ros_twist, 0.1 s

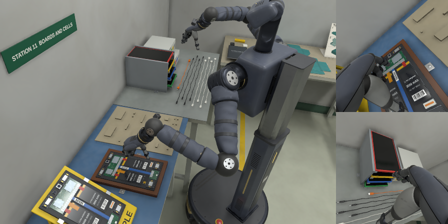R 505 -37 379, 0 0 -100, 100 0 0, 96, tips 15 -12 123, 21 106 124, 4 106 125, -13 107 122, -28 104 102. L 227 571 101, -7 -4 -100, -84 -54 8, 72, tips 15 13 123, 16 -105 123, 7 -43 74, -10 -40 66, -21 -39 60. Base. Camera -428 1019 957, 57 -55 -61, -67 -74 5

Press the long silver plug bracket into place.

right_twist: {linear: {x: 0.000, y: 0.000, z: 0.000}, angular: {x: 0.00, y: 0.00, z: 0.00}}
right_gripper: {position: 0.096}
right_thumb: {thumb_x: 0.000, thumb_y: 0.000, thumb_z: 0.000}
right_index: {index_x: 0.000, index_y: 0.000, index_z: 0.000}
right_middle: {middle_x: 0.000, middle_y: 0.000, middle_z: 0.000}
right_ring: {ring_x: 0.000, ring_y: 0.000, ring_z: 0.000}
right_little: {little_x: 0.000, little_y: 0.000, little_z: 0.000}
left_twist: {linear: {x: -0.058, y: -0.123, z: 0.135}, angular: {x: 0.07, y: -0.17, z: 0.04}}
left_gripper: {position: 0.073}
left_thumb: {thumb_x: 0.000, thumb_y: 0.000, thumb_z: 0.000}
left_index: {index_x: 0.000, index_y: 0.000, index_z: 0.000}
left_middle: {middle_x: 0.000, middle_y: 0.000, middle_z: 0.000}
left_ring: {ring_x: 0.000, ring_y: 0.000, ring_z: 0.000}
left_little: {little_x: 0.000, little_y: 0.000, little_z: 0.000}
cmd_vel: {linear: {x: 0.000, y: 0.000}, angular: {z: 0.00}}
